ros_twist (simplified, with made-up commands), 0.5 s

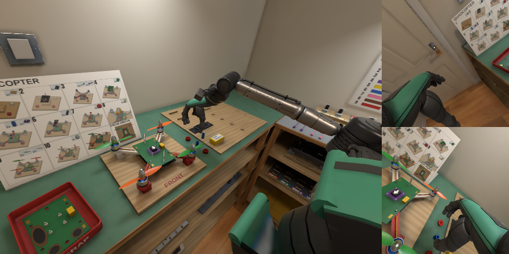R 469 -469 984, 0 1 -100, 100 -3 0, 61, tips 15 5 125, 24 82 126, 6 82 125, -10 40 66, -22 39 60. L 432 286 1085, 1 0 -100, -100 1 -1, 96, tips 15 12 123, 21 -106 124, 4 -106 125, -13 -107 122, -28 -104 102. Base. Head -46 26. Camera 129 -66 1299, 56 -64 -53, -71 -70 10

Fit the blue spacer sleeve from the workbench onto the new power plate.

right_twist: {linear: {x: -0.013, y: -0.066, z: -0.108}, angular: {x: 0.00, y: 0.00, z: 0.00}}
right_gripper: {position: 0.040}
right_thumb: {thumb_x: 0.000, thumb_y: 0.019, thumb_z: 0.000}
right_index: {index_x: -0.001, index_y: -0.017, index_z: -0.001}
right_middle: {middle_x: 0.000, middle_y: -0.017, middle_z: -0.001}
right_ring: {ring_x: 0.000, ring_y: 0.000, ring_z: 0.000}
right_little: {little_x: 0.000, little_y: 0.000, little_z: 0.000}
left_twist: {linear: {x: 0.000, y: 0.000, z: 0.000}, angular: {x: 0.00, y: 0.00, z: 0.00}}
left_gripper: {position: 0.096}
left_thumb: {thumb_x: 0.000, thumb_y: 0.000, thumb_z: 0.000}
left_index: {index_x: 0.000, index_y: 0.000, index_z: 0.000}
left_middle: {middle_x: 0.000, middle_y: 0.000, middle_z: 0.000}
left_ring: {ring_x: 0.000, ring_y: 0.000, ring_z: 0.000}
left_little: {little_x: 0.000, little_y: 0.000, little_z: 0.000}
cmd_vel: {linear: {x: -0.001, y: 0.000}, angular: {z: 0.001}}
head: {pan: 0.00, tilt: 0.00}
